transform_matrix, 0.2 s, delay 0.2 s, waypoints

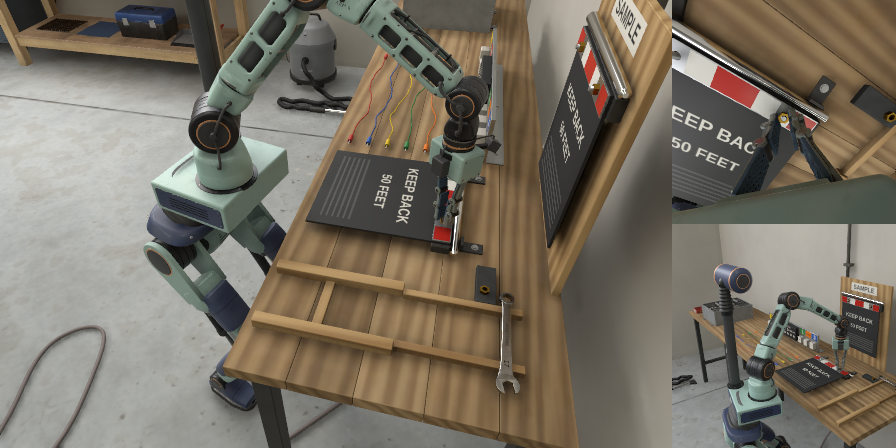R 542 119 56, 0 -1 -100, 86 -51 1, 16. Base. Camera 696 -689 750, -35 65 -67, 89 46 -1
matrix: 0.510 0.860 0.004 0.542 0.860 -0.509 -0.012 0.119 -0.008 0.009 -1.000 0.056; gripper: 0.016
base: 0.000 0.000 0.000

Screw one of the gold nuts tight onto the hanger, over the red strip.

matrix: 0.957 0.292 0.000 0.541 0.292 -0.956 -0.011 0.121 -0.003 0.010 -1.000 0.055; gripper: 0.027
